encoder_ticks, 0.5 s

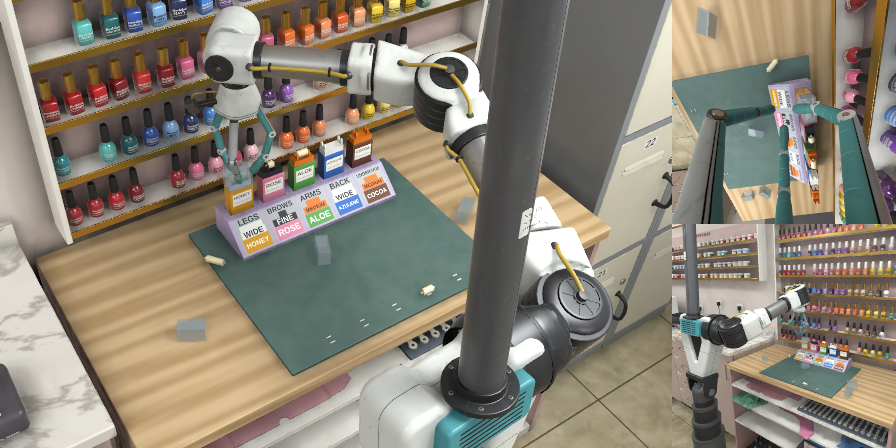R joints 115 19 -107 68 110 -88 88, 726 -117 201, 1 -1 -100, 74 -68 1, 31, tips 0 -22 199, 19 11 199, -19 11 199. Torso joints 288. Base. Camera -329 477 1192, 58 -45 -68, -59 -81 4
3353,2264,835,2819,3300,1045,3053,31,0,-22,199,19,11,199,-19,11,199,288,0,0,2048

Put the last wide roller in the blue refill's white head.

3263,2202,787,2853,3260,1172,3278,32,0,-22,199,20,11,199,-19,12,199,289,0,0,2048
